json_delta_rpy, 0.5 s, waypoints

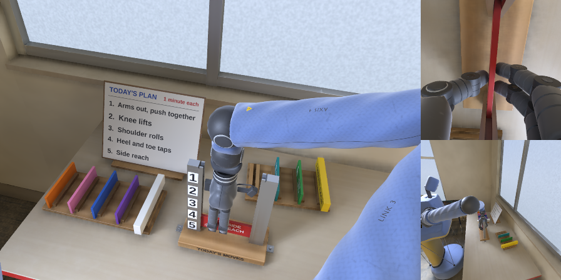R 621 -159 82, 0 0 -100, -100 2 0, 6, tips 0 -14 177, 15 15 178, -15 14 178. Camera 19 -217 900, 75 13 -65, 20 -98 5

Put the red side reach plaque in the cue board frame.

{"arm": {"position": {"x": 80.7, "y": 2.8, "z": 30.6}, "rotation": {"roll": 0.0, "pitch": 0.5, "yaw": -1.4}, "grip": 0.27, "thumb": {"thumb_x": 0.0, "thumb_y": -16.7, "thumb_z": 0.0}, "index": {"index_x": 0.0, "index_y": 18.1, "index_z": -1.1}, "middle": {"middle_x": 0.0, "middle_y": 19.2, "middle_z": -1.1}}}
